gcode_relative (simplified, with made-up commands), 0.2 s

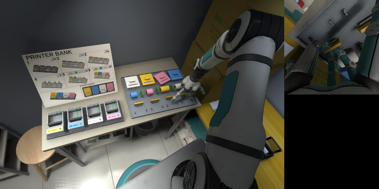R 443 -405 36, 1 0 -100, 97 -24 1, 5, tips 0 -11 146, 112 -36 130, 6 8 147, -7 8 147, -112 -36 130. Base. Camera 148 174 815, 44 -34 -83, -49 -87 10

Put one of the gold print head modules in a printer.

G91 G1 X-0.3 Y-0.1 Z4.2 A0.0 B0.0 C0.0 S22.0
M100 (thumb) 0.0 14.0 -13.8
M100 (index) -3.5 1.4 3.0
M100 (middle) -7.6 -10.5 -12.2
M100 (ring) 7.9 -10.7 -12.3
M100 (little) 3.5 0.9 2.9
